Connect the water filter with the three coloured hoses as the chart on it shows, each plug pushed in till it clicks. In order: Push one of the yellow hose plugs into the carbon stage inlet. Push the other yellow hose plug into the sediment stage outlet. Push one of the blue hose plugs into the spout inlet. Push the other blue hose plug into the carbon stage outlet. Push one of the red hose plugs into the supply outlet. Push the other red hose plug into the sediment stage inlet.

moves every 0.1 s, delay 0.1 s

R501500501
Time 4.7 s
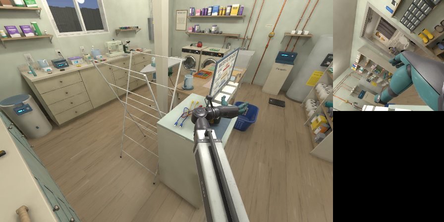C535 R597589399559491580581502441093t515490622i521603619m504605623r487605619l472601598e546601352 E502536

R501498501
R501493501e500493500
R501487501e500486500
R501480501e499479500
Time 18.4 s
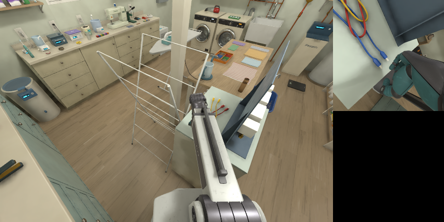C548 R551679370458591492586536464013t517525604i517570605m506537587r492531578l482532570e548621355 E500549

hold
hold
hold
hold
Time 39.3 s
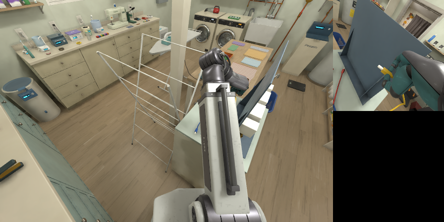C548 R585600367523597507597478486000t519537606i519559604m507532570r492529563l483531556e547570343 E500549

R492494510506496503500
R487491515509493506500
R484489517510491508500
R480489518511489509500
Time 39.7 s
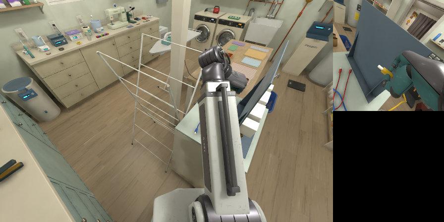C548 R582598371518597516598484490000t519537606i519559604m507532570r492529563l483531556e546567341 E500549

R476488518510488510500
R473489517508486510500
R471490515507485510500
R470491512505484510500
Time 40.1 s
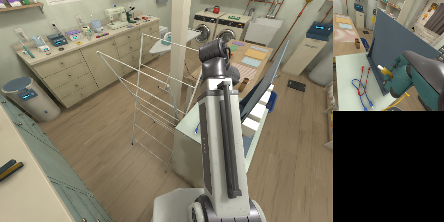C548 R571593378501595530600497505000t519537606i519559604m507532570r492529563l483531556e544561338 E500549

R468492509503483511500
R468494506501483510500
R468495503499482509500
R468496501498482509500
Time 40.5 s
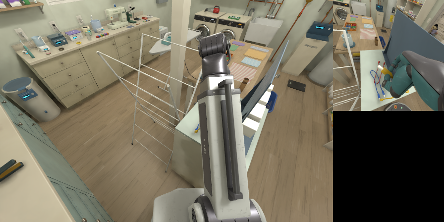C548 R557590382480592533595510528000t519537605i519559604m507532570r492529563l483531556e543557335 E500549

R469497499497482508500
R470497497496482507500
R471498496494482507500
R475498496494484506500
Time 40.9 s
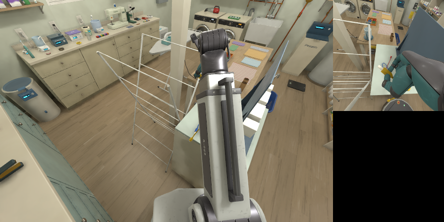C548 R542588381463590522583522551000t519537605i519559604m507532570r492529563l483531556e541553334 E500549

R479499497494486504500
R483499497495489503500
R488499498496492502500
R495499499497495502500t501523477i504481487
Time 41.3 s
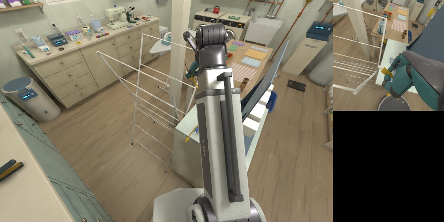C548 R532587378455589506570531564000t519537605i519559604m507532570r492529563l483531556e540551336 E500549

R499500501t500519482i503485491m500500499r500500498l501500500
Rt499516485i502489494l500500499
R501500501500500500500t498513488i501492496
Rt499513488i502491496l500500501
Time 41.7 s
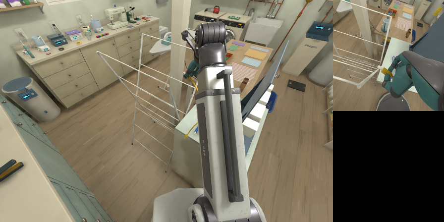C548 R530587378453588502567534566000t518537605i519560604m507532569r492529563l483531555e540550337 E500549

Ri502490495r499500500
B498498501
B493492503
Rt501512490m500500501l501500501 B487484506
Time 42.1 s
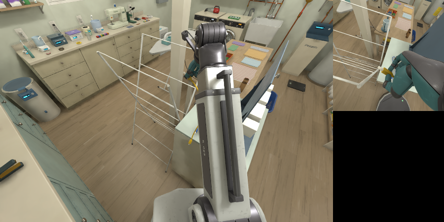C548 R530587378453588502567533566000t517537604i519561605m507532569r492529563l482531556e540550336 E500549

B480476509
B474469511
B470464513
B466459515
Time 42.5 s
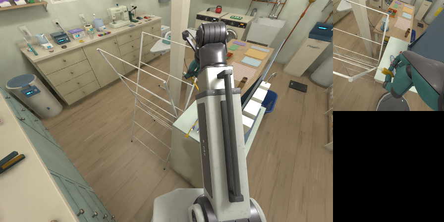C548 R531587378453588502567534566000t516537604i519561605m507532569r492529563l483531556e541550336 E500549

B463456517
R501500501 B461454518
B460453517
B461453517
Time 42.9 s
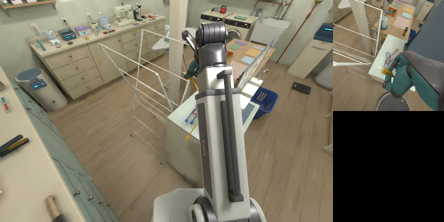C548 R531587378453588502567534566000t516537604i519561605m507532570r492529563l483531556e540550337 E500549

Rt502512491i502489494l501500501 B464457516
B466460515
B470465513
B475471511
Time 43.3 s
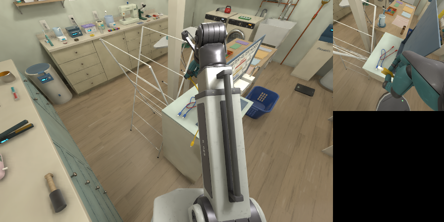C548 R530587378453588502567534566000t517536604i518561604m507532570r492529563l483531556e540550337 E500549

B481478509
B488485506
B495493502
B496495500
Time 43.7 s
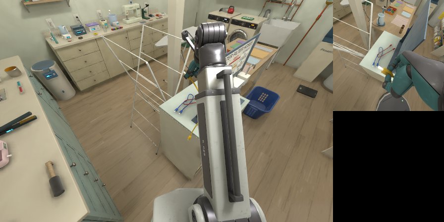C548 R530587378453588502567534567000t517536604i518561604m507532570r492529563l483531556e539550338 E500549

B493490500
B488481500
B482473500
B477466499
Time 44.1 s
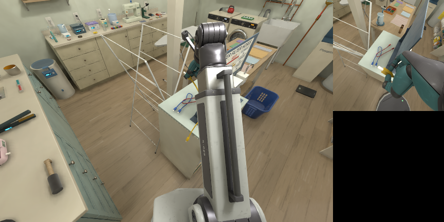C548 R531587378454589502567533566000t517536604i518561604m507532570r492529563l483531556e541550336 E500549

Rt502512492i502489494 B474461499
B471456500
B468453500
B467451499
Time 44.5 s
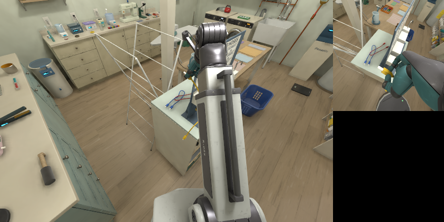C548 R531587378453588502567534566000t517536604i519560604m507532570r492529563l483531556e541550336 E500549

B467451499
B468452500
B470456500
B473460500
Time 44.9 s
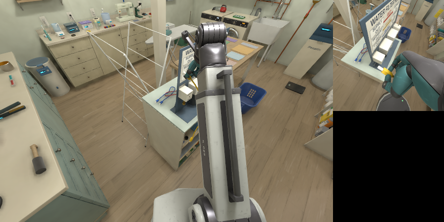C548 R530587378453588502567534566000t517536604i519560604m507532570r492529563l483531556e540550337 E500549

B477466500
B482474500
B488481500
B493489500
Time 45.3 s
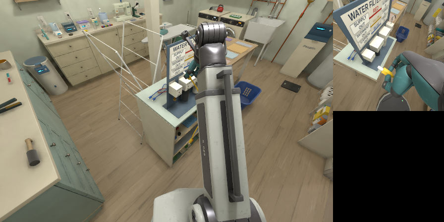C548 R530587378453588502567534567000t517536604i519560604m507532570r492529563l483531556e539550337 E500549

hold
hold
hold
hold
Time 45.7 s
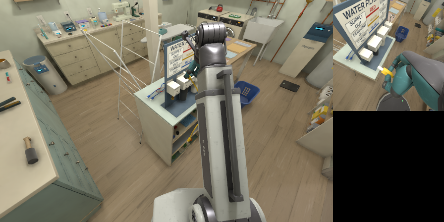C548 R530587378453588502567534566000t517536604i519560604m507532570r492529563l483531556e540550337 E500549

hold
hold
hold
hold
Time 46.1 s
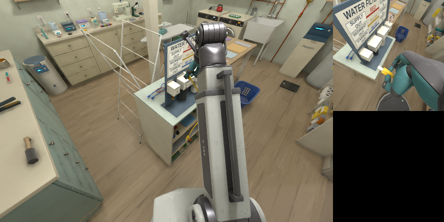C548 R530587378453588502567533566000t517536604i519560604m507532570r492529563l483531556e540550337 E500549

hold
Rt502512493
hold
hold
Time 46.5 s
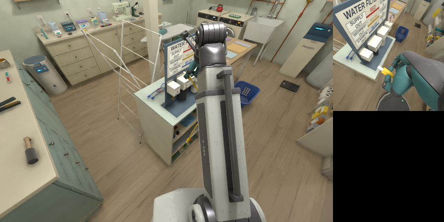C548 R530587378453588502567533566000t517536604i519560604m507532570r492529563l483531556e540550337 E500549

hold
hold
hold
hold
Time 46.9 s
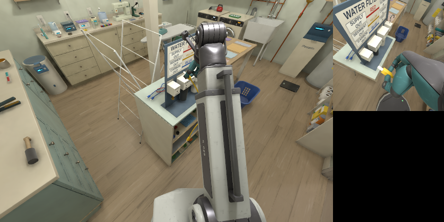C548 R530587378453588502567533566000t518535605i519559604m507532570r492529563l483531556e540550337 E500549

hold
hold
hold
hold
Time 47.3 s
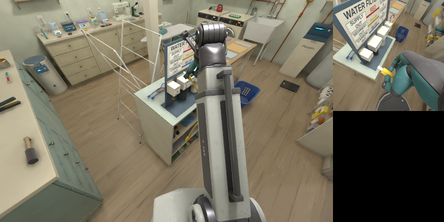C548 R530587378453588502567533566000t518535605i519559604m507532570r492529563l483531556e540550337 E500549

hold
Rt502513492
hold
R503503504
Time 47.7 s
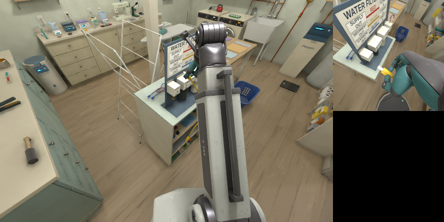C548 R530587378453588502567533566000t518535605i519559603m507532570r492529563l483531556e540550337 E500549

R508511512502501501500
R515520520504501501500
R521528526504501500500t502514491
R525533529504501499500t502516489i502488493
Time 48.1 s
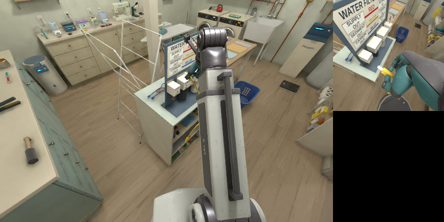C548 R533592382453588505567532567000t518535605i519559603m507532570r492529563l483531556e543555339 E500549

R526536530504502499500t503519487i503486491
R527537530504502499500t503521484i502484488
R527537530504502499500t503524481i500482486
R527537529503503499500t503526479i503481485
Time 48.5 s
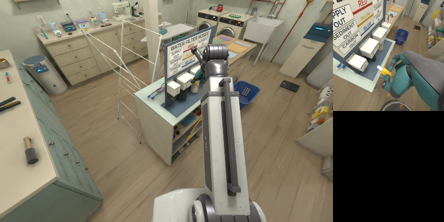C548 R544606394453588510568529567000t519536605i520558603m507532570r492529563l483531556e550567346 E500549

R528538526501502496500t503526478
R529539524498501492500
R528539520493499488500
R526536517490498486500
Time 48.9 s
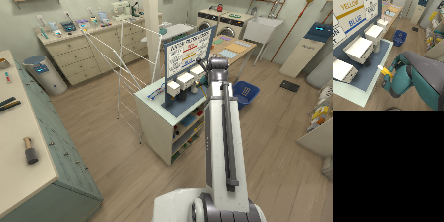C548 R555622405458590511571525566000t520536606i519558603m507532570r492529563l483531556e557580355 E500549

R521533515489498486500
R515529515490498487500
R508526515491497489500
R502522515492498491500
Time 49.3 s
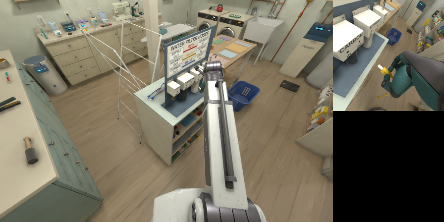C548 R564637411475597496573521565000t520536606i519558603m507532570r492529563l483531556e558589368 E500549

R496518515495499494500
R494512512498499497500i504481486
R496506506t501522481i503485490r500500499l501500500
R499501502t501518486i502489494m500500499r500500498l501500499
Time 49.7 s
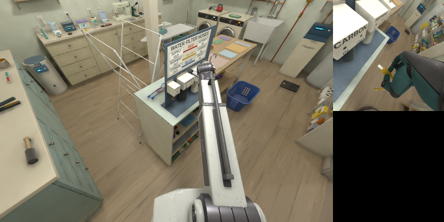C548 R564644416484598488573520565000t520536606i519558603m507532570r492529563l483531556e554594377 E500549

Rt500513489i501493496
Rr500500499l501500500
Rl501500501
hold
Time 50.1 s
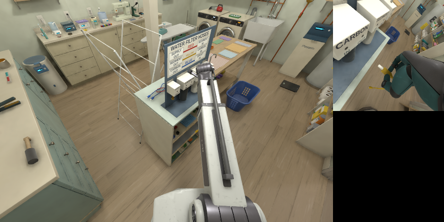C548 R564645416484598488573520566000t519536605i519559603m507532569r492528562l483531555e553594377 E500549

R501500500
R501500499
hold
hold
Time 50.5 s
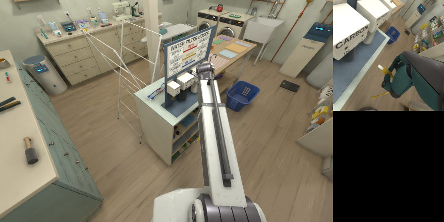C548 R564645416484598488573520566000t519536605i519560603m507532569r492528563l483531555e553594377 E500549

hold
hold
hold
hold
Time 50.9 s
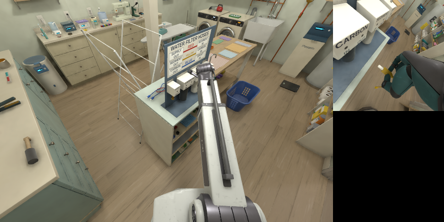C548 R564645416484598488573520566000t519536604i519560603m507532569r492528563l483531555e553594377 E500549

hold
hold
hold
hold
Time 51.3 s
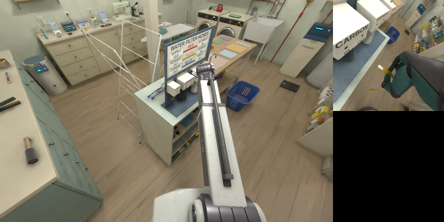C548 R564645416484598488573520566000t519536604i519560603m507532569r492528563l483531555e553594377 E500549

hold
hold
hold
hold
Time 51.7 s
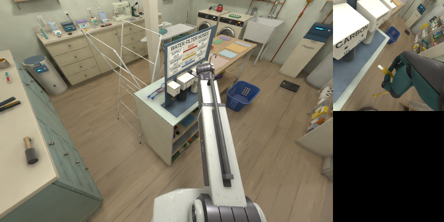C548 R564645416484598488573520566000t519536604i519560603m507532569r492528563l483531555e553594377 E500549

hold
hold
hold
hold
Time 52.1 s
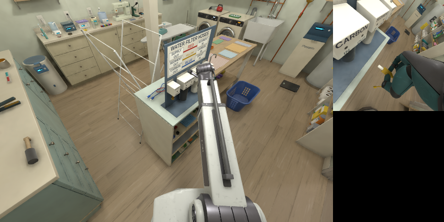C548 R564645416484598488573520566000t519536604i519560603m507532569r492528563l483531555e553594377 E500549

hold
hold
hold
hold
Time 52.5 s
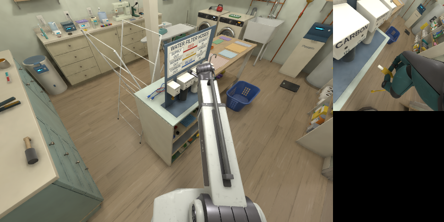C548 R564645416484598488573520566000t519536604i519560603m507532569r492528563l483531555e553594377 E500549

hold
hold
hold
hold
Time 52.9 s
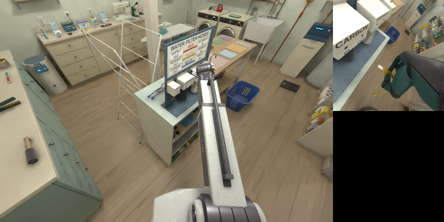C548 R564645416484598488573520566000t519536604i519560603m507532569r492528563l483531555e553594377 E500549

hold
hold
hold
hold
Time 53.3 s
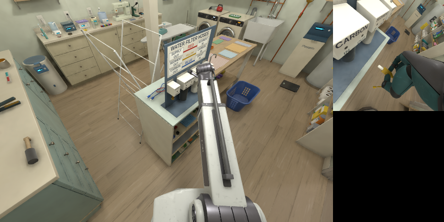C548 R564645416484598488573520566000t519536604i519560603m507532569r492528563l483531555e553594377 E500549

hold
hold
hold
hold
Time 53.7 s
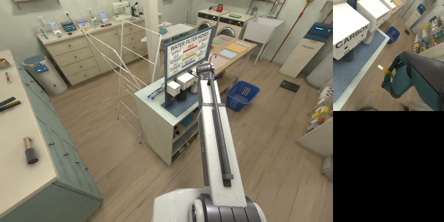C548 R564645416484598488573520566000t519536604i519560603m507532569r492528563l483531555e553594377 E500549

hold
hold
hold
hold
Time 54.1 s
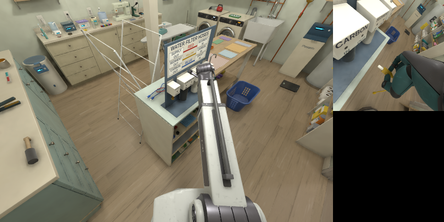C548 R564645416484598488573520566000t519536604i519560603m507532569r492528563l483531555e553594377 E500549

hold
hold
hold
Rt501512491i502490495m500500501r499501500l501500502
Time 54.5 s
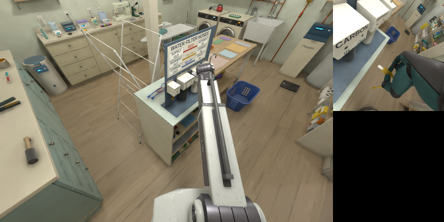C548 R564645416484598488573520566000t519536604i519560603m507532569r492528563l483531555e553594377 E500549

hold
hold
hold
hold
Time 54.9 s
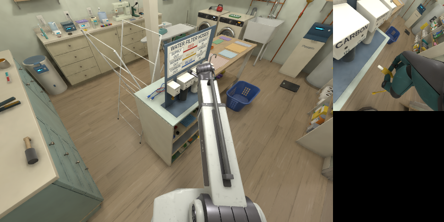C548 R564645416484598488573520566000t519536604i519560603m507532570r492529564l483531556e553594377 E500549

hold
hold
hold
hold
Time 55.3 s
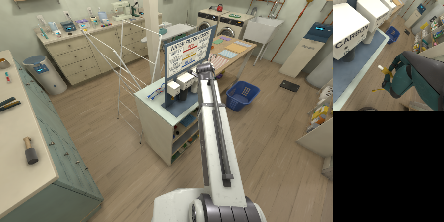C548 R564645416484598488573520566000t519536604i519560604m507532570r492529564l483531556e553594377 E500549

hold
hold
hold
hold
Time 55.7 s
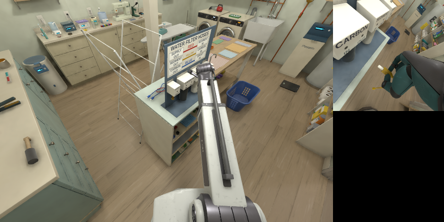C548 R564645416484598488573520566000t519536604i519560604m507532570r492529564l483531556e553594377 E500549

hold
Rt501512492r500500499
hold
hold
